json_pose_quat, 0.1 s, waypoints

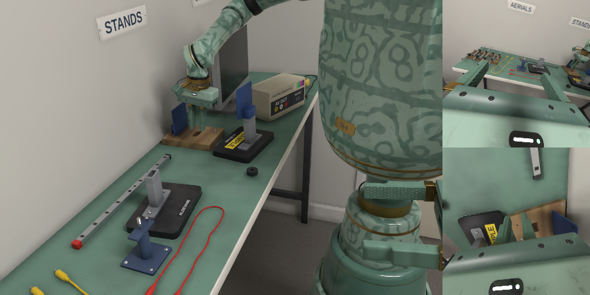R 331 -420 94, 10 -4 -99, 65 -75 10, 22. L 343 292 257, 74 -67 -12, -67 -74 -2, 110. Base. Camera 645 570 567, -32 -82 -47, -92 39 -7
{"right": {"position": [0.331, -0.420, 0.094], "rotation": [0.039, 0.935, 0.350, 0.041], "gripper": 0.022}, "left": {"position": [0.343, 0.292, 0.257], "rotation": [0.232, 0.696, -0.276, 0.621], "gripper": 0.110}, "base": [0.000, 0.000, 0.000]}

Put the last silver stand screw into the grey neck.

{"right": {"position": [0.251, -0.490, 0.084], "rotation": [0.005, 0.928, 0.373, 0.002]}, "left": {"position": [0.344, 0.292, 0.257]}, "base": [0.000, 0.000, 0.001]}
